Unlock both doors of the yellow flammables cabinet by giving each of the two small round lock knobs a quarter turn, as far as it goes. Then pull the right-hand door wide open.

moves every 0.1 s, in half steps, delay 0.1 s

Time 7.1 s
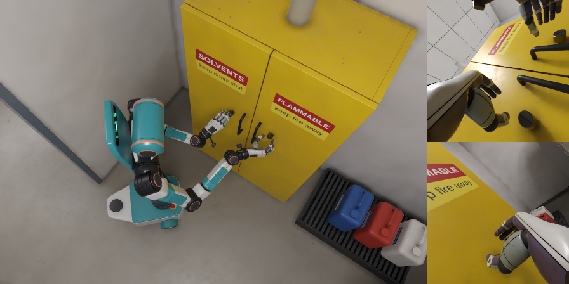C566 R585894427556500583583500444042t515519622i521576623m504576623r488577620l472578607e481924350 L530893463555500583458587527042t515481622i521424623m504424623r488424620l473424607e420933465

R498534500e502542498 L498536500e500542500
R500530500e506542499 L498532500e500542500
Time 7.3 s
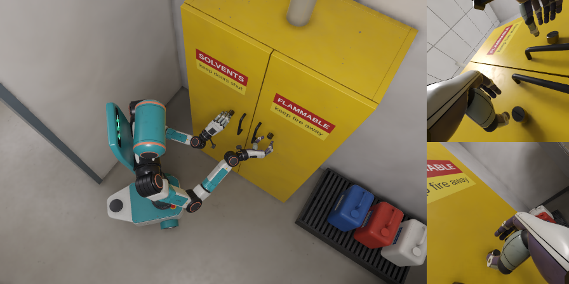C566 R585897427556500583583500444042t515519622i521576623m504576623r488577620l472578607e482926350 L531896463555500583458587527042t515481622i521424623m504424623r488424620l473424607e420936465

R500522500e508534497 L500524500e502538498
R498512500e504520496 L500512500e500522498
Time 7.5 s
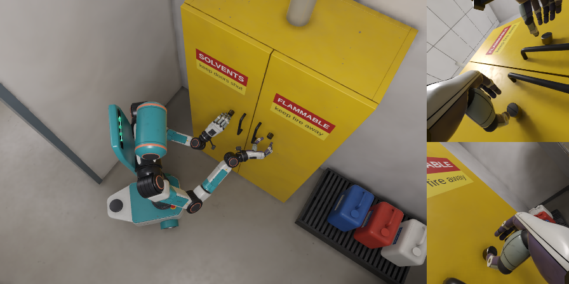C566 R585901427556500583583500444042t515519622i521576623m504576623r488577620l472578607e483932350 L530901463555500583458587527042t515481622i521424623m504424623r488424620l473424607e420942465

R498502500e500506498 Le498506500
hold
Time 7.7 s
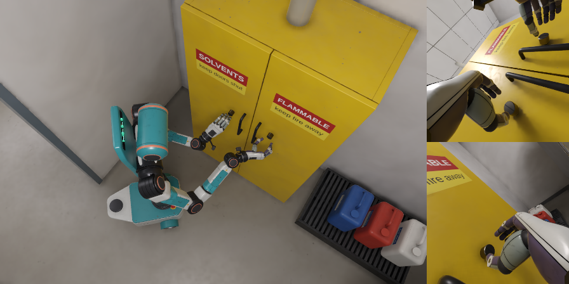C566 R585902427556500583583500444042t515519622i521576623m504576623r488577620l472578607e483933349 L531902463555500583458587527042t515481622i521424623m504424623r488424620l473424607e420943465

hold
hold
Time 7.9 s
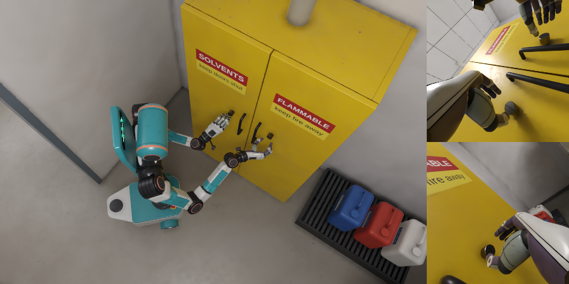C566 R585901427556500583583500444042t515519622i521576623m504576623r488577620l472578607e483933349 L530902463555500583458587527042t515481622i521424623m504424623r488424620l473424607e420943465

hold
R511502517 L513502517500502500500
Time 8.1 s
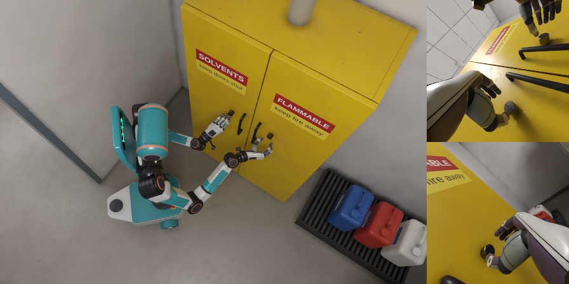C566 R585902427556500583583500444042t515519622i521576623m504576623r488577620l472578607e483933349 L530902463555500583458587527042t515481622i521424623m504424623r488424620l473424607e420943465

R521504534t500501500i500499500m500499500r500497500l500492501 L527504535t500498500i500501500m500501500r500502500l499507501
R524502540500502500500t500505500i500495500m500496500r500494500l500489501 L528504541t500495500i500505500m500504500r500506500l499511501
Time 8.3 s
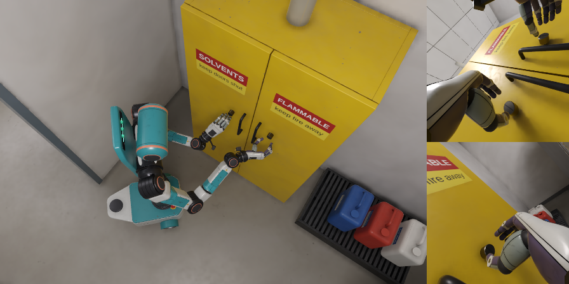C566 R587902429556500583583500444042t515519622i521576623m504576623r488576620l472578607e484932354 L532902466556500583458587528042t515481622i521424623m504424623r488424620l473424607e422942467

R521500532r500494500 L523500534t500495500
R512500521i500495500m500496500r500494500 L512498523t500495500i500505500m500504500r500506500
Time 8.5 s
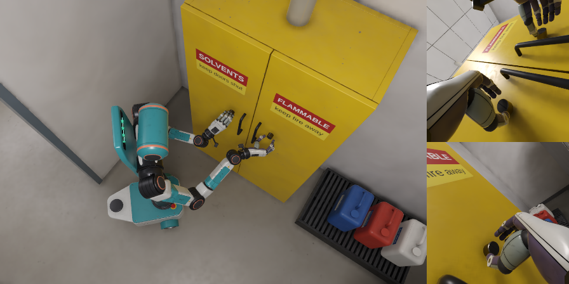C566 R589902433556500583583500444039t515520622i521574623m504575623r488574620l472572608e485932356 L535903469556500583458587528039t515479622i521426623m504425623r488426620l472430608e423942468

R507498513t500503500i500495500m500496500r500494500 L505500512t500495500i500505500m500504500r500506500l501505500
R504500502500500500500t500503500i500495500m500496500r500494500l500496500 L504500502t500501500i500505500m500504500r500506500l501506500
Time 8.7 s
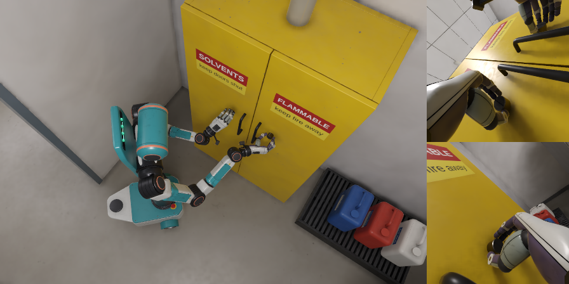C566 R590902436556500583583500444032t515524622i521570623m504572623r488569620l472567608e486931360 L536902473556500583458587528032t515476622i521430623m504428623r488430620l472435608e424942470

R502500498t500504500i500495500m500496500r500494500l500493500 L504498498i500505500m500504500r500506500l500507500
R502500496t500504500i500495500m500496500r500494500l500493500 Li500499500m500504500r500506500l500507499
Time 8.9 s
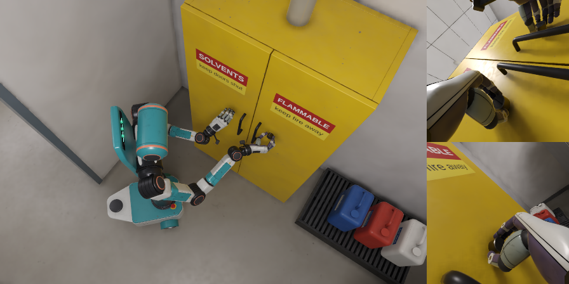C566 R591902436556500583583500444028t515525622i521567623m504569623r488565620l472565608e486930360 L537902473556500583458587528030t515476622i521432623m504431623r488434620l473439608e424942470

Rt500499500i500495499m500496500r500494500l500492499 L500500500i500499500m500504500r500506500l500506499
Ri500494499m500496500r500494500l500493499 Li500498500m500504500r500506500
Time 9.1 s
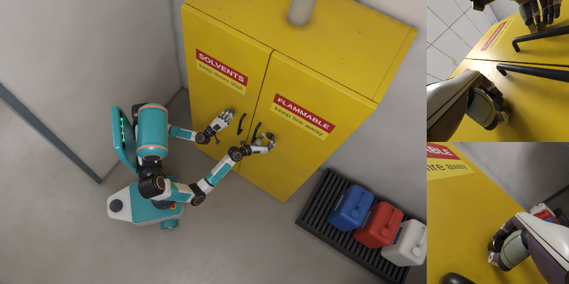C566 R591902436556500583583500444026t515525622i521565623m504567623r488563620l472561608e486930360 L537902473556500583458587528029t515478622i521434623m504433623r488437620l472442608e425942470

R500500502i500499500m500496500r500494500l500494499 L498500502m500504500r500506500
R498500502502500502500i500502500m500495500r500494500l500498500 L498498502502500502500m500505500r500506500
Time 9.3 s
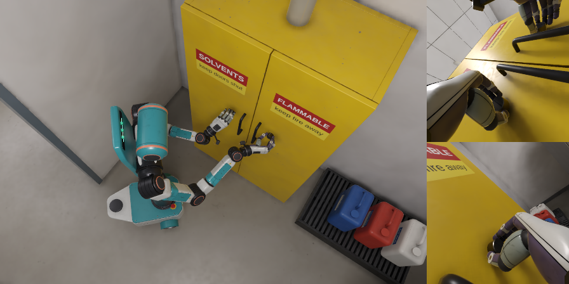C566 R591902436557500582582500443026t516523622i521563623m504565623r488558620l472556607e486930360 L537903472556500583459587528029t515478622i521432623m504435623r488442620l472446607e425942470

R498500502507500511500t500509498i500498499m500499499r500502500l501506501 L498498502509500511500t501484496i500508499m500503499r500496500l500492501
R500500500516500524500t501522493i499489497m500495497 L500500500516500524500t502473491i500514497m500506497
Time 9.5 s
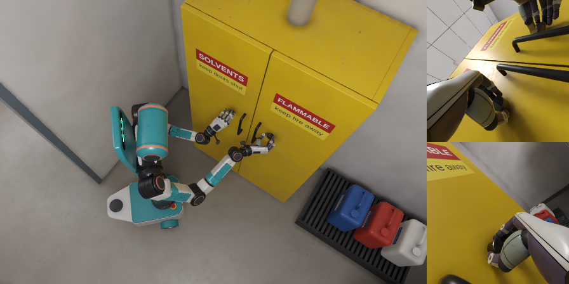C566 R591902436557500582582502443026t516524622i521564623m504564624r488554620l472555607e486930360 L537902473556500583457585529028t516478622i521432623m504437623r488445620l472446607e424941471

R500498500528500541500t502529489i499484495m500492496e516490503 L500500500526500541500t501480494i500510498m500504498
R500500498537500554500t503527490i499485496e522484504 L500498500537500554500t500479493i499509497m500506497l500497500e484494525
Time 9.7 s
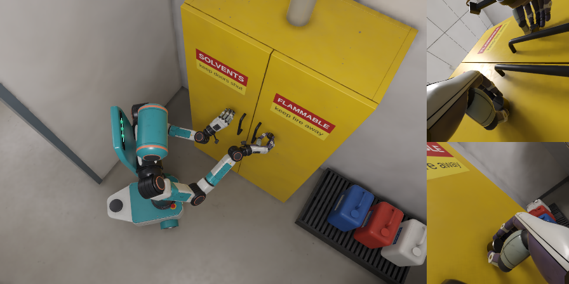C566 R591902436557500582582515444023t514526621i521563622m504565623r488558620l473560608e488929361 L537903473556501583448578535023t517474622i521436623m504436623r488440620l472439608e422942471

R500502498543500562500t505527490i499484496m501489496e532476497 L500496500543502560500t500476492i499511497m501507497e501482556
R500502500544500566500t506528489i499483495 L500496498546502564500t499475491i499513497m501508497e521470576
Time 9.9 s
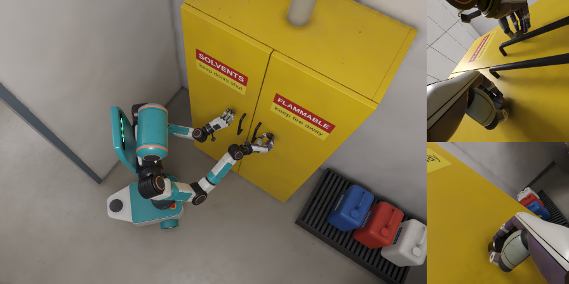C566 R591902436557499582575541448022t514527621i521563622m504565623r488559620l473561608e491927361 L537903473556501583433559545023t518474622i521435623m503437622r488439620l472438608e421940477

R500502500548498571500t506529489m501488496 L500496498550500571500t498473489i499514496
R500502500553498577500t506530488e523476534 L500498498555500577500t498470487i499516495m501509496e569454581
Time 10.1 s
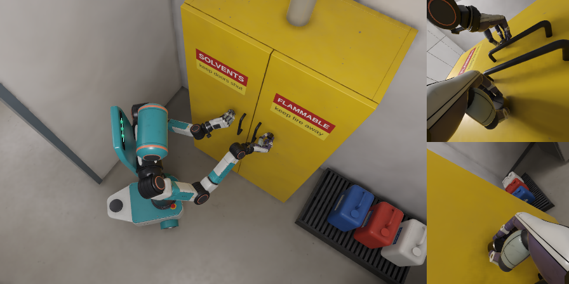C566 R591903436557500582561567458022t514527621i521563623m504565623r488559620l473561608e493925364 L537903473556500583421532553022t519473622i521435623m504437622r488439620l472437608e425936485

R500500502555498581500t505530487i499482494e534468519 L500498498557500581500t499467485i499518494m501510496
R500500502555500581500t505531487i499481494m500488495e537464509 L502496498557500583500t499465484i499519494
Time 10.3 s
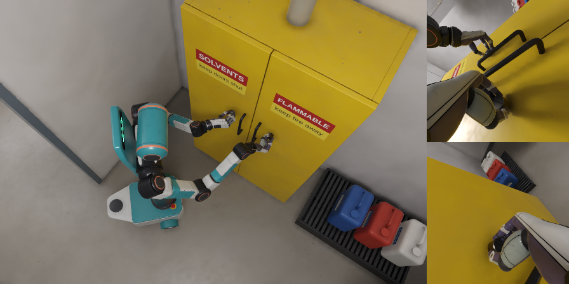C566 R592903436557500582544584470022t515527622i521563623m504565623r488559620l473561608e495923366 L537903473556500583417505556022t519473621i521435623m504437622r488439620l472437608e429933490

R498500502551500575500t505532485i500479493m500487495e534466497 L502496498551502577500t498466484
R498498504546498564500t506535483i500478492m501486494 L502496498544502566500
